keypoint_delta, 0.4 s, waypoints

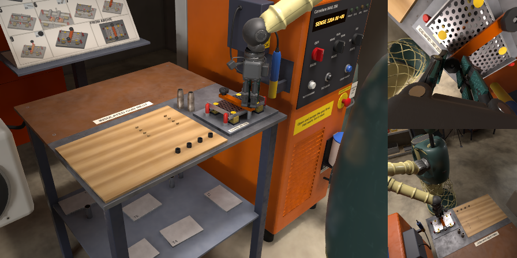R 188 560 1125, -1 100 0, 28 0 96, 32. Camera 646, 0 52 86, 100 1 0

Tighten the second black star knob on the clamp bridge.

R502500498495501544503501460
